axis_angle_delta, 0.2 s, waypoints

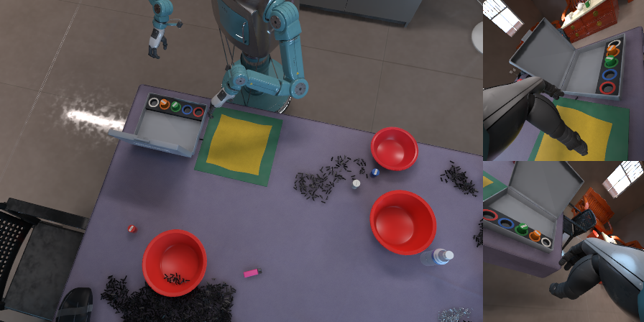R 443 -192 181, 0 0 -100, 99 14 0, 41, tips 14 19 124, 21 75 125, 4 75 126. L 444 230 180, -1 0 -100, -99 14 1, 96, tips 15 13 123, 21 -102 125, 4 -106 125. Base. Camera 869 909 1800, -18 -25 -95, -71 70 -5

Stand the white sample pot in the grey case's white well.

right position: 0.0 0.1 0.0; gripper: 4.2; thumb: 0.0 0.0 0.0; index: 0.0 0.1 0.0; middle: 0.0 0.0 0.0
left position: 0.0 0.0 0.0; thumb: 0.0 0.0 0.0; index: 0.0 -0.3 -0.1; middle: 0.0 0.0 0.0
base: 0.2 0.9 1.5
